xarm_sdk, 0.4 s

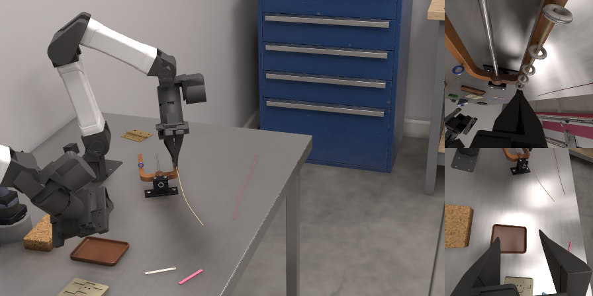R 249 -23 117, 15 63 -77, 91 22 35, 75. L 286 325 57, 28 -52 -80, 88 47 0, 0. Camera 996 -1205 914, -32 84 -44, 94 34 -4
right.set_servo_cartesian([248.7, -23.2, 116.5, 155.3, -32.6, 117.3])
right.set_gripper_position(850)
left.set_servo_cartesian([286.1, 325.2, 57.3, 179.8, 36.6, 118.0])
left.set_gripper_position(0)

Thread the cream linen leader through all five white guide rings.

right.set_servo_cartesian([248.7, -23.3, 116.5, 155.3, -32.6, 117.3])
left.set_servo_cartesian([286.2, 325.2, 57.7, 179.4, 36.6, 117.5])
left.set_gripper_position(295)
